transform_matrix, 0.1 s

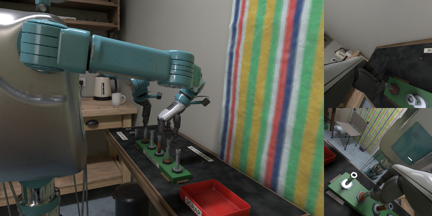R 431 -66 126, 1 0 -100, -100 2 -1, 4, tips 15 33 124, 16 59 126, 7 45 63. L 433 161 124, 0 0 -100, -53 -85 0, 3, tips 15 -34 124, 16 -61 125, 7 -44 63. Base. Camera 37 -815 422, 43 88 -21, 90 -43 4
right matrix: -0.025 -1.000 0.009 0.431 -1.000 0.025 -0.003 -0.066 0.003 -0.009 -1.000 0.126; gripper: 0.004; thumb: 0.015 0.033 0.124; index: 0.016 0.059 0.126; middle: 0.007 0.045 0.063
left matrix: 0.849 -0.528 -0.002 0.433 -0.528 -0.849 0.004 0.161 -0.004 -0.002 -1.000 0.124; gripper: 0.003; thumb: 0.015 -0.034 0.124; index: 0.016 -0.061 0.125; middle: 0.007 -0.044 0.063
base: 0.000 0.000 0.000

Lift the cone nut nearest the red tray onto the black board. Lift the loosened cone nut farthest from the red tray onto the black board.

right matrix: -0.147 -0.989 0.009 0.438 -0.989 0.146 -0.004 -0.067 0.003 -0.009 -1.000 0.134; gripper: 0.001; thumb: 0.016 0.043 0.121; index: 0.018 0.048 0.122
left matrix: 0.789 -0.614 -0.002 0.445 -0.614 -0.789 0.004 0.156 -0.004 -0.002 -1.000 0.131; gripper: 0.000; thumb: 0.017 -0.044 0.121; index: 0.017 -0.053 0.122
